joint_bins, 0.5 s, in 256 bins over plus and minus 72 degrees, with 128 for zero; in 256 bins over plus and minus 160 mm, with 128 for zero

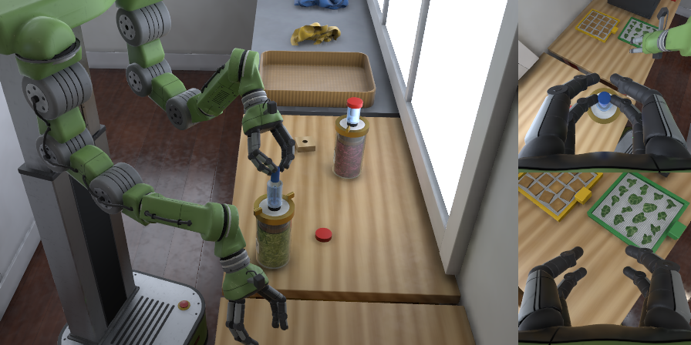R joints 15 -8 66 47 144 81 -93, 640 -396 113, 52 -35 -78, -56 -83 0, 60, tips 18 -38 147, 18 38 147, -18 38 147, -18 -38 147. L joints -24 -2 65 77 55 -117 116, 562 -85 310, 51 -51 -69, -70 -71 0, 14, tips 18 15 147, 18 -15 147, -18 -16 147, -18 16 147. Torso joints 752. Base. Camera 881 -1112 1111, -26 75 -61, 94 33 0

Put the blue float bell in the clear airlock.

128 128 128 128 128 128 128 123 128 128 128 128 128 128 128 128 128 128 128 128 128 124 123 131 124 136 122 43 128 133 128 128 124 128 128 124 128 128 132 127 128 128 128 128
